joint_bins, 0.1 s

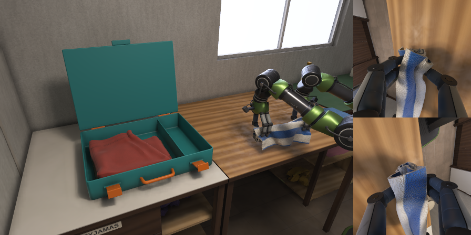R joints -35 33 83 -15 -106 -125, 519 113 80, -36 18 -92, -83 39 40, 19, tips 0 -18 144, 12 19 146, -12 19 146. L joints 7 32 84 9 -102 150, 611 300 80, -36 18 -91, 83 -39 -40, 18, tips 0 17 144, 12 -18 146, -12 -18 147. Torso joints 555. Base. Camera 183 1156 620, 67 -58 -46, -65 -76 -1

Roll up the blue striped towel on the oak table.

130 129 123 134 126 131 9 128 128 128 128 128 128 128 128 128 126 132 118 124 126 125 7 128 128 128 128 128 128 128 128 128 128 128 128 128
